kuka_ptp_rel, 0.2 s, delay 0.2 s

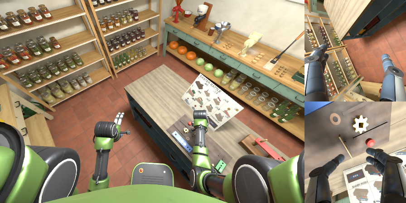R joints 9 -3 94 -25 -107 -35, 435 -328 98, 28 -8 -96, 87 44 21, 52, tips 0 -35 145, 12 34 146, -12 34 146. L joints 0 -29 140 0 -107 0, 370 221 271, 70 0 -72, -72 0 -70, 126, tips 0 75 145, 12 -74 147, -12 -74 147. Torso joints 815. Base. Camera 100 4 988, 54 3 -84, 6 -100 0

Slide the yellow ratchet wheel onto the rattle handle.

R: PTP_REL {A1 -2.29, A2 1.94, A3 -4.54, A4 -1.58, A5 1.62, A6 -4.19}
R: GRIP(52.8)
L: PTP_REL {A1 -0.04, A2 -0.07, A3 0.06, A4 -0.01, A5 0.03, A6 0.04}
